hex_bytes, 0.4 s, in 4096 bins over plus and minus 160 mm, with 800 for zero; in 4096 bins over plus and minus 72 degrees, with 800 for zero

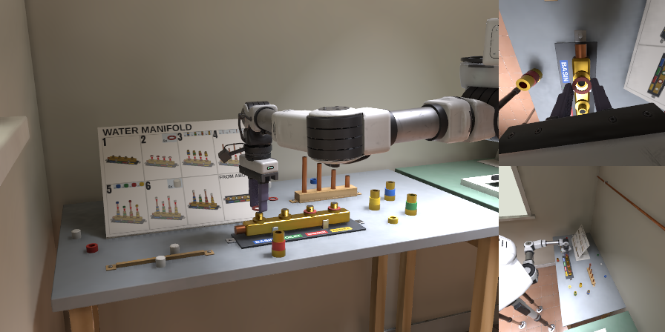R 16 385 1145, 0 100 1, -50 0 87, 32. Base. Camera 1292, 0 24 97, 100 2 0

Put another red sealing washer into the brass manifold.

7F18028E6800800800FFF800800800
